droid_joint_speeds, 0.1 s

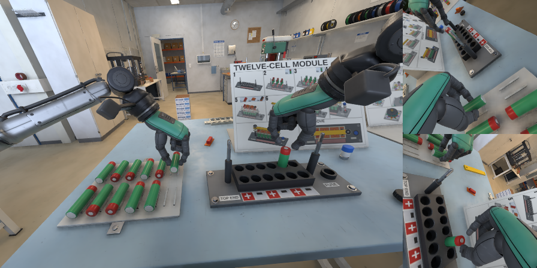R joints 110 49 -57 107 82 -84 0, 585 -134 97, 19 -16 -97, 62 79 0, 11, tips 16 29 124, 16 65 125, 7 46 63, -10 43 56, -22 42 51. L joints 120 51 -78 95 113 -79 -34, 569 140 39, 1 9 -100, -18 98 9, 6, tips 15 -32 124, 15 -61 125, 7 -45 63, -10 -43 56, -22 -42 51. Torso joints 75. Base. Head 9 4. Camera 268 14 269, 89 15 -44, 14 -99 -6

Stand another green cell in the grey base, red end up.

[0.24, -0.33, 0.17, -0.53, 0.46, -0.34, -0.25, 0.87, -0.001, -0.024, 0.000, 0.000, 0.012, 0.000, 0.000, -0.007, 0.046, 0.002, 0.002, 0.031, -0.004, -0.010, 0.011, 0.24, -0.11, 0.12, 0.44, -0.26, 0.04, 0.19, 1.00, 0.000, 0.000, 0.000, 0.000, 0.000, 0.000, 0.000, 0.000, 0.000, 0.000, 0.000, 0.000, 0.000, 0.000, 0.000, 0.000, 0.000, 0.000, 0.00, 0.00, 0.00]
